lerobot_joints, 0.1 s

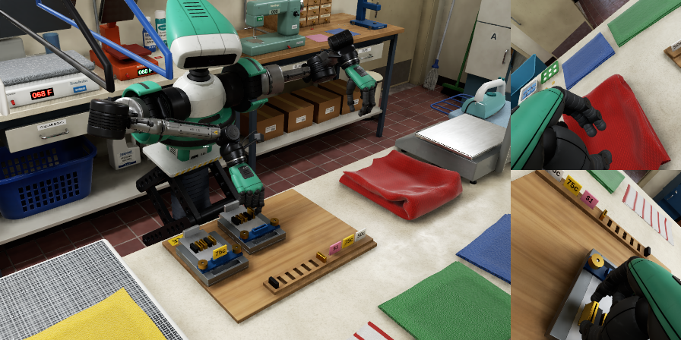R joints 132 47 -122 131 64 -70 94, 459 -119 63, -1 0 -100, 100 -9 -1, 14, tips 15 27 124, 15 66 125, 7 45 62, -10 43 56, -22 42 51. L joints 107 73 -62 113 82 -93 37, 482 304 264, 1 0 -100, -100 0 -1, 24, tips 15 -28 124, 24 -66 125, 7 -66 125, -10 -40 66, -22 -39 60. Torso joints 215. Base. Camera 1347 -924 870, -64 59 -49, 67 74 2
{"right_j1.pos": 132.3, "right_j2.pos": 47.4, "right_j3.pos": -121.7, "right_j4.pos": 130.6, "right_j5.pos": 64.3, "right_j6.pos": -69.6, "right_j7.pos": 93.6, "right_grip.pos": 14, "right_thumb_x.pos": 15.5, "right_thumb_y.pos": 26.9, "right_thumb_z.pos": 123.7, "right_index_x.pos": 15.2, "right_index_y.pos": 66.5, "right_index_z.pos": 124.9, "right_middle_x.pos": 6.6, "right_middle_y.pos": 44.7, "right_middle_z.pos": 62.4, "right_ring_x.pos": -10.1, "right_ring_y.pos": 43.3, "right_ring_z.pos": 55.6, "right_little_x.pos": -21.8, "right_little_y.pos": 41.8, "right_little_z.pos": 50.9, "left_j1.pos": 107.0, "left_j2.pos": 73.4, "left_j3.pos": -61.8, "left_j4.pos": 112.9, "left_j5.pos": 82.2, "left_j6.pos": -92.8, "left_j7.pos": 37.2, "left_grip.pos": 25, "left_thumb_x.pos": 15.0, "left_thumb_y.pos": -27.6, "left_thumb_z.pos": 124.3, "left_index_x.pos": 24.0, "left_index_y.pos": -66.1, "left_index_z.pos": 125.3, "left_middle_x.pos": 6.7, "left_middle_y.pos": -66.3, "left_middle_z.pos": 125.3, "left_ring_x.pos": -10.1, "left_ring_y.pos": -39.9, "left_ring_z.pos": 66.2, "left_little_x.pos": -21.6, "left_little_y.pos": -38.7, "left_little_z.pos": 59.7, "t1.pos": 214.6, "forward.pos": 0.0, "left.pos": 0.0, "turn_left.pos": 0.0}

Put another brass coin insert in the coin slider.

{"right_j1.pos": 131.8, "right_j2.pos": 47.5, "right_j3.pos": -122.0, "right_j4.pos": 130.6, "right_j5.pos": 63.5, "right_j6.pos": -69.3, "right_j7.pos": 93.9, "right_grip.pos": 0, "right_thumb_x.pos": 16.3, "right_thumb_y.pos": 39.2, "right_thumb_z.pos": 120.4, "right_index_x.pos": 17.4, "right_index_y.pos": 54.0, "right_index_z.pos": 121.4, "right_middle_x.pos": 6.6, "right_middle_y.pos": 44.7, "right_middle_z.pos": 62.3, "right_ring_x.pos": -10.2, "right_ring_y.pos": 43.6, "right_ring_z.pos": 55.4, "right_little_x.pos": -21.0, "right_little_y.pos": 40.9, "right_little_z.pos": 51.6, "left_j1.pos": 107.0, "left_j2.pos": 73.4, "left_j3.pos": -61.8, "left_j4.pos": 112.9, "left_j5.pos": 82.2, "left_j6.pos": -92.8, "left_j7.pos": 37.2, "left_grip.pos": 25, "left_thumb_x.pos": 15.0, "left_thumb_y.pos": -27.2, "left_thumb_z.pos": 124.3, "left_index_x.pos": 23.6, "left_index_y.pos": -66.7, "left_index_z.pos": 125.3, "left_middle_x.pos": 6.7, "left_middle_y.pos": -66.4, "left_middle_z.pos": 125.3, "left_ring_x.pos": -10.2, "left_ring_y.pos": -39.9, "left_ring_z.pos": 66.1, "left_little_x.pos": -21.3, "left_little_y.pos": -38.7, "left_little_z.pos": 59.8, "t1.pos": 214.6, "forward.pos": 0.0, "left.pos": 0.0, "turn_left.pos": 0.0}
